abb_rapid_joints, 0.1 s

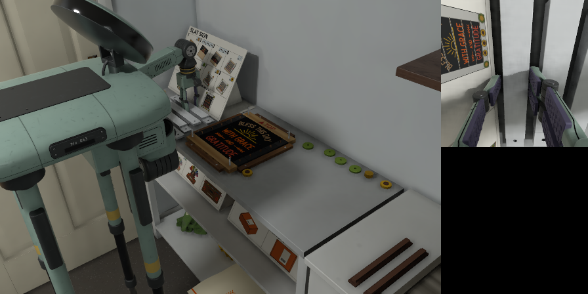R joints -92 100 81 86 80 99 95, 602 416 26, 0 0 -100, -100 0 0, 41. Torso joints 569. Base. Camera -187 -972 848, 46 70 -55, 81 -58 -5
MoveAbsJ [-91.5,100.2,81.3,85.7,80.4,99.4,94.5], vmax, fine, tool0;
g_MoveTo 40.9;
Set_torso [569.4];
Set_base [0.0,0.0,0.0];

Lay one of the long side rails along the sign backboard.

g_MoveTo 31.1;
Set_base [0.1,0.0,0.0];
